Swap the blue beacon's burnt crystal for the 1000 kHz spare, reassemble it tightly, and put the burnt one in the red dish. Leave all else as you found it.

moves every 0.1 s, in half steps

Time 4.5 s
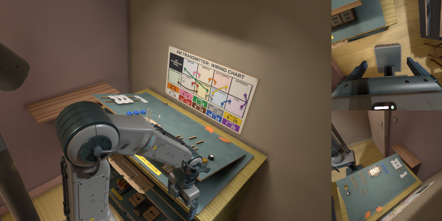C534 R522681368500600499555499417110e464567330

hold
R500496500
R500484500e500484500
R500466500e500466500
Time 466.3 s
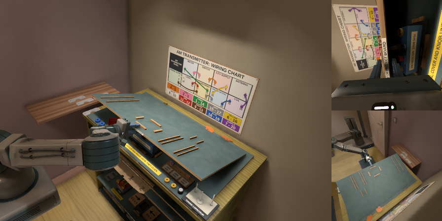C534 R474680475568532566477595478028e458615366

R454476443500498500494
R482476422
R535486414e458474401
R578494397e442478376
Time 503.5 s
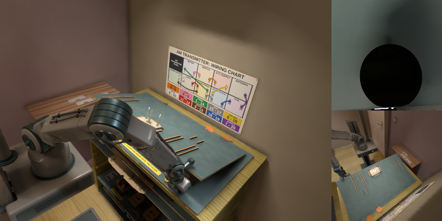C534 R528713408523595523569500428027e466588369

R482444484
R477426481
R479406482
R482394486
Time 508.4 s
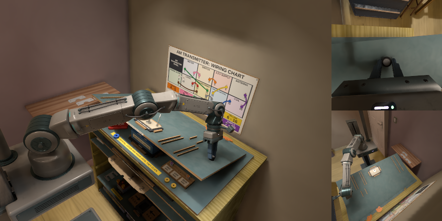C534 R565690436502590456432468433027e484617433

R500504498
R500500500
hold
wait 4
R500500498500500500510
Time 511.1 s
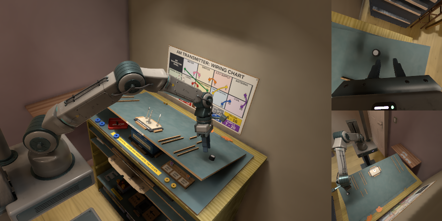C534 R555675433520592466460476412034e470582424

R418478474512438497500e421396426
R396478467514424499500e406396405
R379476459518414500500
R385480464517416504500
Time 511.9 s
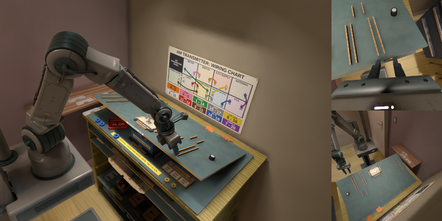C534 R515667421529594515556495417034e435554389

R446518482508462506500e484510434
R473560490
R493602496
R500626498
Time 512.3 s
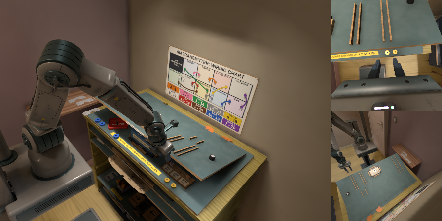C534 R508677418524594523569499428034e438557380

R502628501
R508612506
R516594515
R521584520
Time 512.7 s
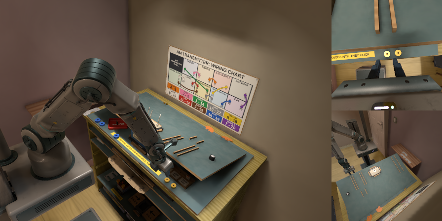C534 R509701420523594523569500428034e456569384

R521568520
R518550516
R512528509
hold
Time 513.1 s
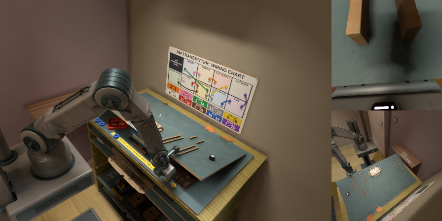C534 R513712423523595523569500428034e466577390

hold
hold
R498500500
R498508499
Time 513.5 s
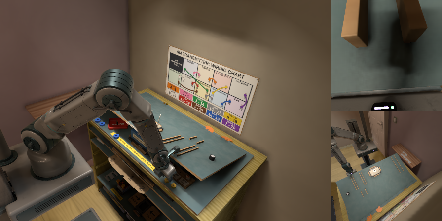C534 R513712423524595523569500428034e466577390

R497518495
R497524495
R498524499
R500516500
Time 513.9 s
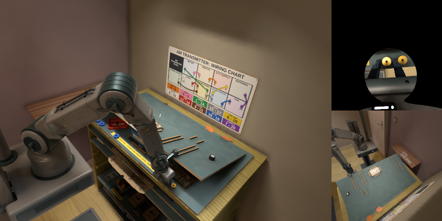C534 R512717423523595523569500428034e468580391

R500510502
R500506500
R500502500
R500502500500500500488
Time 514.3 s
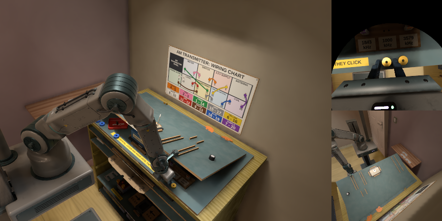C534 R512717423523595523569500428034e469581391

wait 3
R500502500500500500496
hold
hold
R500494500
R500484498
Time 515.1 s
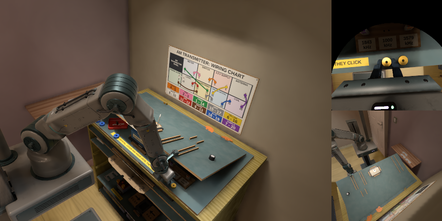C534 R512717423523594523569500428025e469581391

R495468495
R487452489
R482434486
R481420482
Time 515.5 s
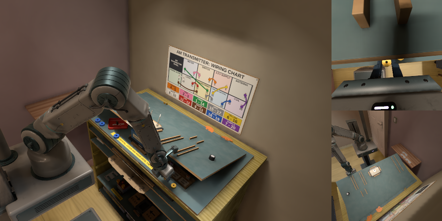C534 R510708421524594523569500428025e462574387

R482406484
R487394487
R493378496
R498366500
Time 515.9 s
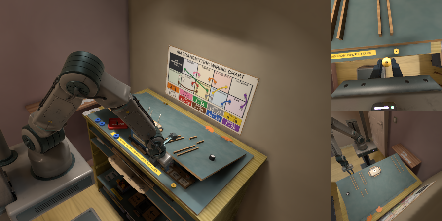C534 R508686418524594522569500428025e445561381

R501376504
R508402506500502500500
R527448510498518499500
R550488513495536497500
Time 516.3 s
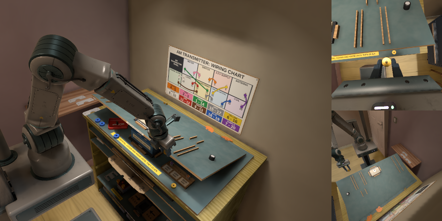C534 R510666419525595520566499425025e432554383

R570510518491554496500e543504570
R580514518488566495500e557514575
R584514517486574493500e563522584
R590516518484578493500e572536596
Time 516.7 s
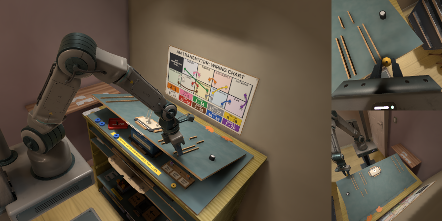C534 R523669422532595504534493406025e443556398

R595520519481582496500e583554600
R595522521482586500500
R589522518482584502500
R580524518482582504500
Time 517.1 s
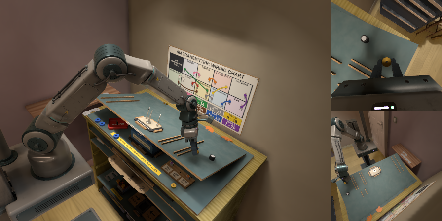C534 R544673426524593471471478407025e461570417

R572526516485576506500
R559528517489562505500
R544530510493544504500
R519530502496524501500
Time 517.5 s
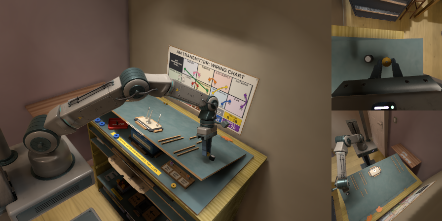C534 R556678429505590457436470429025e476594428

R501528496498508500500
R495516495
hold
hold
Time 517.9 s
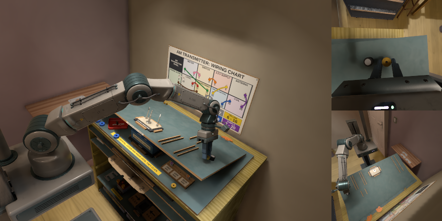C534 R556683428501590455432468434025e478597429

hold
hold
hold
R500498502
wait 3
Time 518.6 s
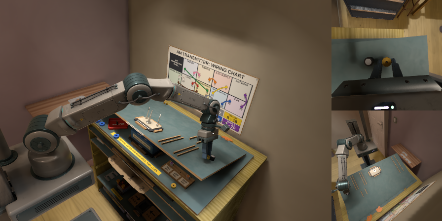C534 R557683428501590456432468434025e478597429

R498502499
R495506497
R495514495
R494518493
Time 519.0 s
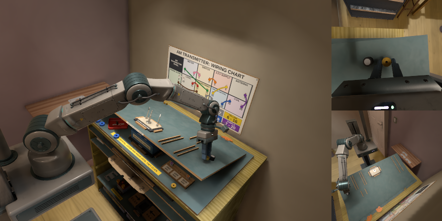C534 R556684428502590456432468434025e478597429

R497514495
hold
hold
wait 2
R498502500
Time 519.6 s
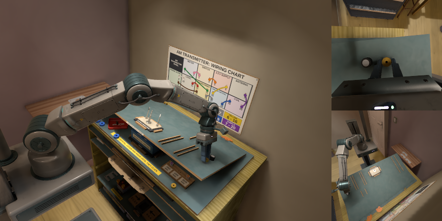C534 R555686427501590456432468434025e478597429

R498504500
R498504500
R500504498
R500504498
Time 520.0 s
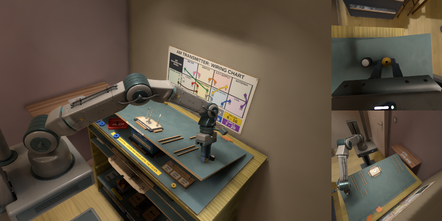C534 R555687427502590456432468434025e478597429

R498506499
R498506499
R500500500
hold
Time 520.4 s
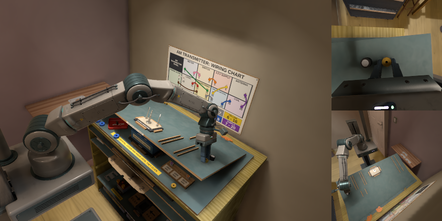C534 R555687427501590456432468434025e478597429

hold
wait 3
R500500500500500500510
R500500500500500500508
hold
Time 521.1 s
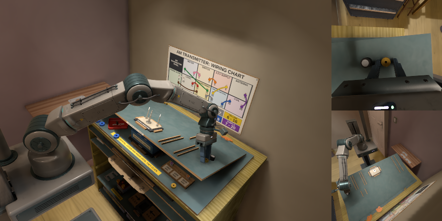C534 R555687427501590456432468434033e478597429

hold
hold
hold
hold
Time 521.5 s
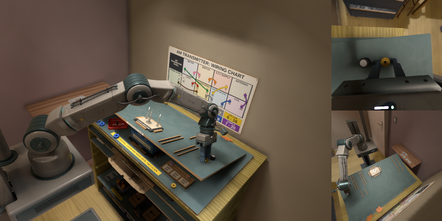C534 R555687427501590456432468434033e478597429

R500500500500500500488
hold
hold
hold
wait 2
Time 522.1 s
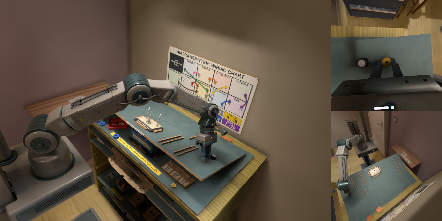C534 R555687427501590456432468434025e478597429

R500492502
R503482503
R508464508
R506454509502498500500
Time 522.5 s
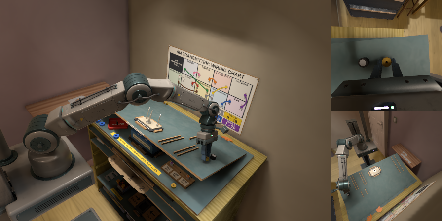C534 R556683428501590456432468434025e478596429

R488452503503482497500
R468458493505464495500
R443464487509444494500
R430472484513430493500
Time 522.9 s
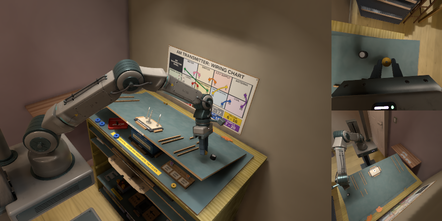C534 R551675428514591461448473419025e468580425

R419474480515422494500
R411478480516418498500e406404413
R403480480516414500500
R405484479517416502500
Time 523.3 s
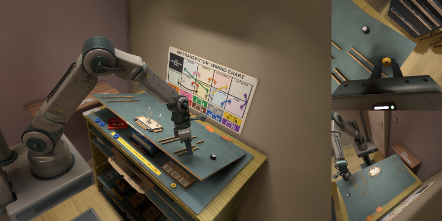C534 R533670424533593486502484401025e449559409

R411486482517422504500
R418490484516426507500e443478405
R425492485514430507500e451488413
R431492486512440507500
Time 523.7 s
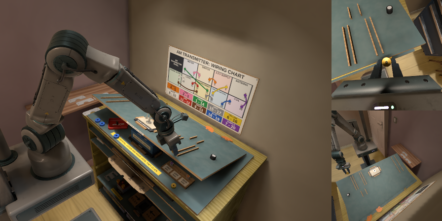C534 R516667420530594513553495415025e435553391

R446504488510454506500
R469540491505476505500
R488582495
R498618499
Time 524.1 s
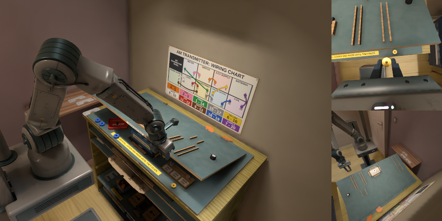C534 R508674418524594523569500428025e436556381

R500634500
R505626503
R512610509
R518596514
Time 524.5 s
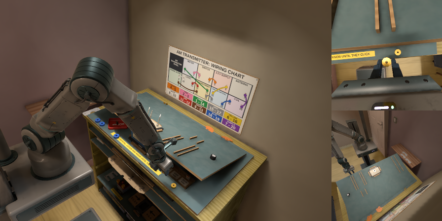C534 R509700419523594523569501428025e455568384

R518588516
R518574514
R513556513
R508528506
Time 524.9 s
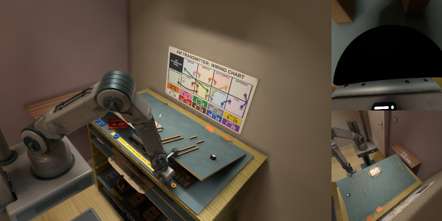C534 R512715422523594523569500428025e468579390

R500508502
hold
hold
R500502500
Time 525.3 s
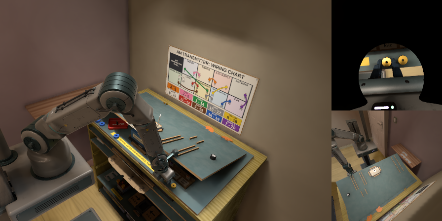C534 R512717423524594523569500428025e468580391

R500504500
R500508500
R500510500
R500510500
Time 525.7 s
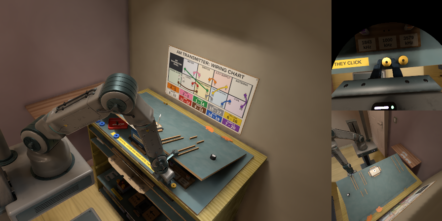C534 R512718423524594523569500428025e469581391

R500500500
hold
hold
hold
hold
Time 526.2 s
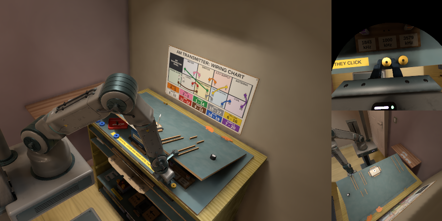C534 R512717423524594523569500428025e469581391

hold
R500500500500500500510
R500500500500500500508
hold
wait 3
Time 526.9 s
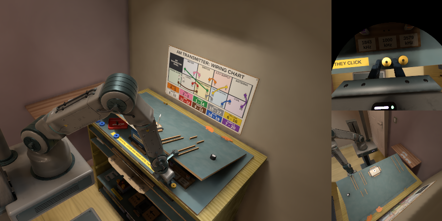C534 R512717423524594523569500428033e469581391

R495472495
R489444490500500500508
R482420484
R479414482
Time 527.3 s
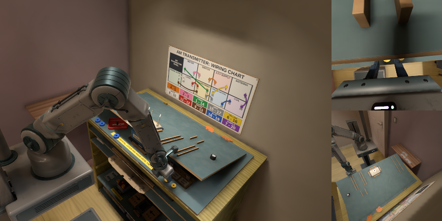C534 R510708421524594523569500428041e462574388

R482406484
R487398487
R493382496
R500370500
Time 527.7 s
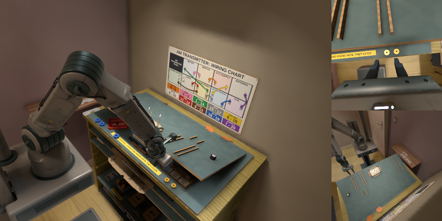C534 R508687418524594522569500427041e445561381

R503378503
R500398508500498502500
R486436520497498505500
R471468536492500510500
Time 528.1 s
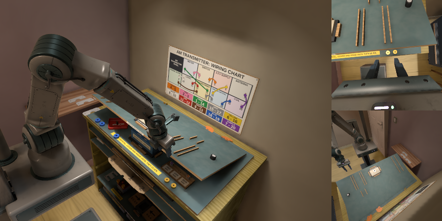C534 R507666420523595522569500428041e431553383

R445488562485500516500
R424492586482500521500
R405494603478500522500e486482573
R396494609478500522500
